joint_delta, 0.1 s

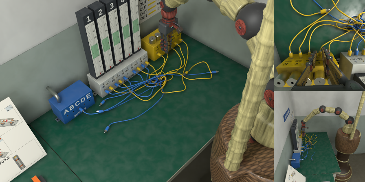R joints -2 57 20 56 1 44 -21, 797 34 79, 5 2 -100, -38 92 -1, 19. Torso joints 330. Base. Camera -396 584 1186, 64 -20 -74, -36 -93 -6

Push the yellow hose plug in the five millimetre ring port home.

R500505499496500500500500 B500500500
